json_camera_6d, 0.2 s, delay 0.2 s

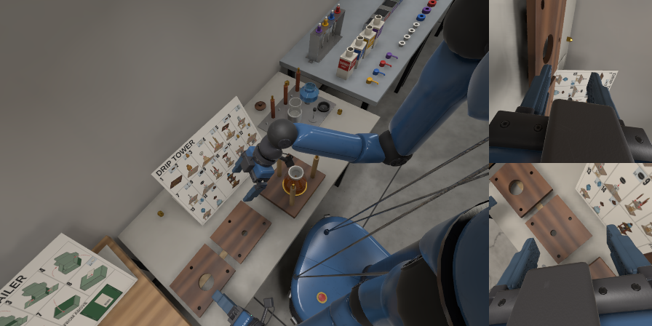R -5 62 811, -45 61 66, -34 -79 51, 94. L -74 420 825, -73 -40 55, -27 -58 -77, 51. Base. Camera 988, -12 -49 -86
{"right": {"position": [-0.005, 0.062, 0.811], "rotation": [-0.829, -0.004, -0.559, -0.337, -0.795, 0.505], "gripper": 0.094}, "left": {"position": [-0.074, 0.420, 0.825], "rotation": [-0.631, 0.709, -0.314, -0.266, -0.578, -0.771], "gripper": 0.051}, "base": [0.000, 0.000, 0.000]}

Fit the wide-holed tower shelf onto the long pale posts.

{"right": {"position": [-0.005, 0.062, 0.811], "rotation": [-0.829, -0.004, -0.559, -0.337, -0.795, 0.505], "gripper": 0.094}, "left": {"position": [-0.072, 0.427, 0.837], "rotation": [-0.631, 0.709, -0.314, -0.266, -0.578, -0.771], "gripper": 0.051}, "base": [0.000, 0.000, 0.000]}
